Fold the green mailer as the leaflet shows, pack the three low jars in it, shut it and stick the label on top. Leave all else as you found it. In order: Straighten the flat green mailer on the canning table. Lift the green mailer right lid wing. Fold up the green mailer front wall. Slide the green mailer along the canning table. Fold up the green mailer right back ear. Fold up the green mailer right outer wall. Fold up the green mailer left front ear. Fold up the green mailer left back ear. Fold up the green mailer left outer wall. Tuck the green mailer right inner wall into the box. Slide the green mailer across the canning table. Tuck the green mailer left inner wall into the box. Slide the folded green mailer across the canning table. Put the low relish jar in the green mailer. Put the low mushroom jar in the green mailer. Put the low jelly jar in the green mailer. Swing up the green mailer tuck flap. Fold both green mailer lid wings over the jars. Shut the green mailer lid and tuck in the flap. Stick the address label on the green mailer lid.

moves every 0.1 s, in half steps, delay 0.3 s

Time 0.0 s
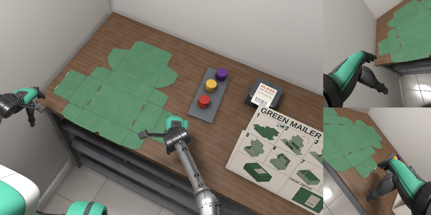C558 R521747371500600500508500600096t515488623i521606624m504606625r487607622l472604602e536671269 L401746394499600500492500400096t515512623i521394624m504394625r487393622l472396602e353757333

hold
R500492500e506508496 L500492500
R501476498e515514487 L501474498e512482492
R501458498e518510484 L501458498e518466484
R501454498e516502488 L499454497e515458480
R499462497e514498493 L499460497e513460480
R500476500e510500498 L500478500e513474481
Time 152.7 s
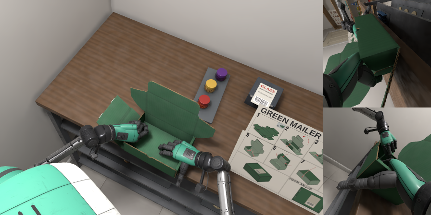C558 R525780364469592523418461542096t593485591i521593625m504607628r488576622l476565605e560743262 L492770392538548579410500544028t514476624i523434626m507433624r490459561l479461555e384755321

Rl500503501 L502430501r500500502e512498518
Rt499501501m500496499l500503501 L502428501l501500502e513498519
Rm500496499 L501454503r500499502e509498515
Rt500501501m500496499l499503501 Le504498506
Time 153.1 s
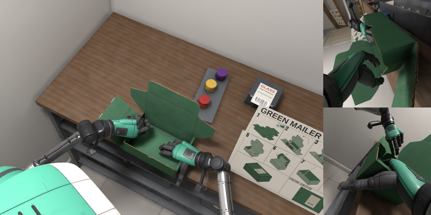C558 R525780364469592523418461542096t591485593i521593625m504600627r488577622l475569607e560743262 L492759392538548579410500544042t515482625i524425626m506425625r490461564l478461557e385754323

Rt501502500m500496499l499503501 L503500503l500500501
hold
Rl500503501 Lt509507500i497491500m498492501r500503501l501502502
Rl500503501 L502502501t511521500i497487500m498487502r499499506l501499506
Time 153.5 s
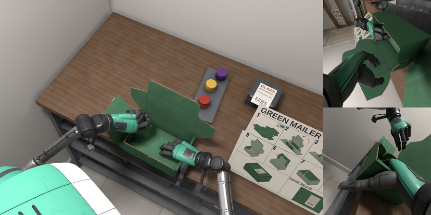C558 R525780364469592523418461542093t591486594i521593625m504595626r488577622l474572608e560743262 L492751392538548579410500543042t515482625i524425626m506425625r490460566l479461559e387753326

Rl500503501 Lt510518501i498487500m498487502r499499507l500499506
Rl499504500 Lt510515499i500487499m500487501r499499507l499499506
Rl499504500 Lt511514497i502487499m500487500r499498507l499499506
Rl499504500 Lt511512496i502487498m500486500r499497507l499498506
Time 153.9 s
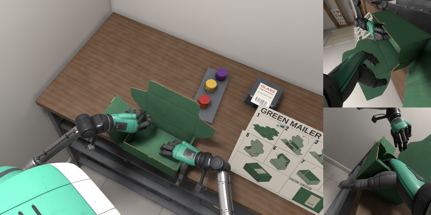C558 R525780364469592523418461542090t592488593i521593625m504594625r488577622l473576610e560743262 L492751392538548579410500543065t524495626i521415626m505416627r490460570l479461563e387754326

Lt511509496i502487497m500486499r499497507l499498506
Lt513504496i501487496m500486498r500496507l499497506
Lt514501496i501487495m500486497r500496507l499497506
Lt513500496i501488494m500487496r500495507l500496506
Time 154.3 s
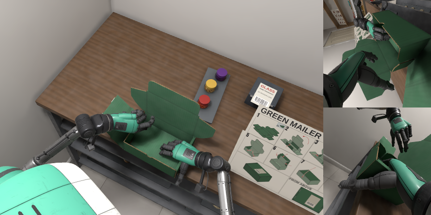C558 R525780364469592523418461542090t592488593i521593625m504594625r488577622l472581610e560743262 L492751392538548579410500543096t537512622i523399624m504399627r488458579l478460571e387754326

Lt512499496i501489494m500487495r500495507l500496506
Lt509499497i501489494m500487495r500494507l500495506
Lt508499497i501489493m500487494r500494506l499495505
Lt508499497i501491494m500488493r500493506l499494505
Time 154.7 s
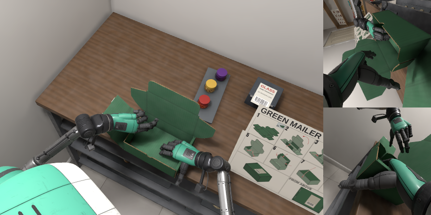C558 R525780364469592523418461542090t592488593i521593625m504594625r488577622l472582610e560743262 L492751392538548579410500543096t555514617i525381617m504379623r488452589l477455580e387754326

Lt509499496i500493494m500488492r500493506l500494505
L504500502t509499496i500494495m500488492r500492505l500494505
Lt511498494i500496496m500492494r499492505l500493504
Lt512498493i501494494m500494495r499492505l499493504
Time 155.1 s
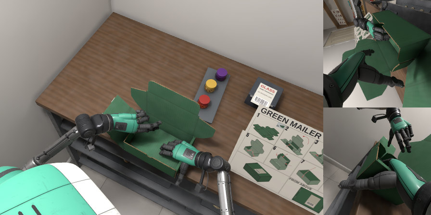C558 R525780364469592523418461542090t592488593i521593625m504594625r488577622l472582610e560743262 L492751392538548579410500543096t566512612i526368609m504363614r488443598l476448587e387754326

Lt511498493m500495496r499491504l499493504
Lt509498494i501494494r500491504l499492503
Lt510497493i500495494m500497498r500490503l499492503
L486498496488498497500t509497493m500497498r500490503l499492502
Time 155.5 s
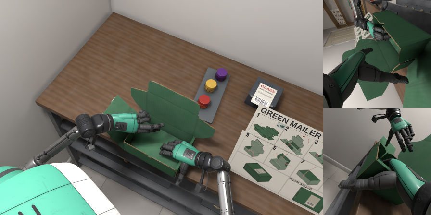C558 R525780364469592523418461542090t592488593i521593625m504594625r488577622l472582610e560743262 L493751392538548579410500543096t579510606i526362604m504354608r487434604l476440591e387754326

L458492486470492493500t510497492m500497498r499490502l498492502
L434492486457488490500t510497491m500497497r499490502l498491501
L418504497451490487500t509496491r499489501l498491501e452488470
L408518510450492484500t509496490r499489501l499491500e448486464
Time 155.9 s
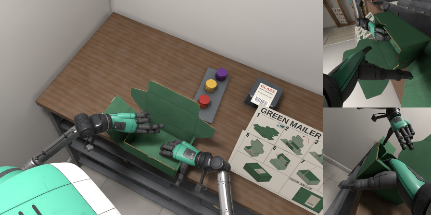C558 R525780364469592523418461542090t592488593i521593625m504594625r488577622l472582610e560743262 L490751391538552577409504542096t591507597i526357597m504349604r487422608l474430595e386753325

L401528522452494481500t508496490r499489500l498491500e451484463
L398534529454494480500r499489499l498491499e461488465
L395536535456496481500r500489499l498491499e475492473
L396538537456498481500r500491499l498491498
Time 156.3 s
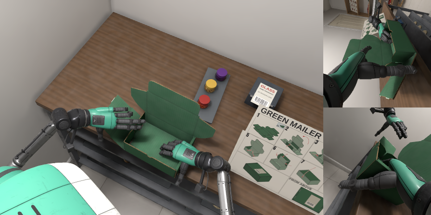C558 R525780364469592523418461542090t592488593i521593625m504594625r488577622l472582610e560743262 L472753390540571558409527530096t603502585i526357597m504346602r486408610l472419596e376751319

L396542537456498481500r500493500l498493499
L402552533457498483500r500495500l498494500
L413564529457498488500r500496501l499496500
L429578521461498494500r500496501l499496500
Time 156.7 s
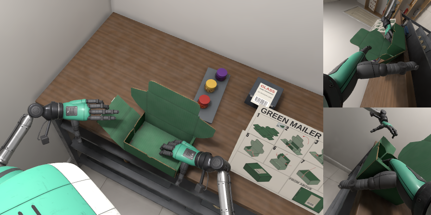C558 R525780364469592523418461542090t592488593i521593625m504594625r488577622l472582610e560743262 L450761395551579534414548516096t607500580i526357597m504346602r485395609l470407595e370749313

L450594513465498500500r499496501l499496500
L473580508474500504500r499496500l499496500
L489540504r500496500l499496500
Lr500495500l499496500
